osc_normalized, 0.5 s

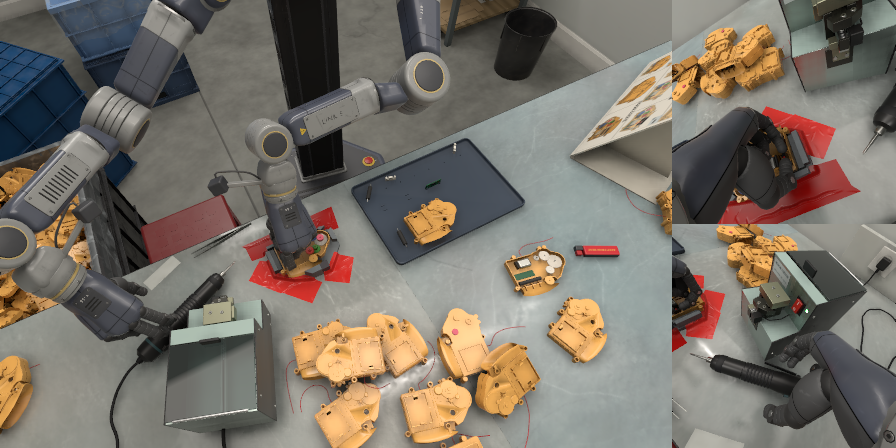R 562 -435 82, -23 20 -95, 85 51 -10, 60, tips 15 10 124, 23 84 125, 6 85 125, -10 40 66, -21 39 60. L 497 -207 18, -7 -21 -97, -97 -22 12, 2, tips 18 -34 106, 19 -57 108, 7 -45 63, -10 -42 56, -22 -42 51. Base. Camera 883 -178 738, -50 11 -86, 28 96 -4

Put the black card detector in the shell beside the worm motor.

[0.000, 0.000, 0.000, 0.000, 0.000, 0.000, -0.26, 0.000, 0.000, 0.000, 0.000, 0.000, 0.000, 0.000, 0.000, 0.000, 0.000, 0.000, 0.000, 0.000, 0.000, 0.000, 0.003, 0.013, -0.006, 0.043, -0.008, -0.014, 1.00, 0.000, 0.000, 0.000, 0.000, 0.000, 0.000, 0.000, 0.000, 0.000, 0.000, 0.000, 0.000, 0.000, 0.000, 0.000, 0.000, 0.000, 0.000]
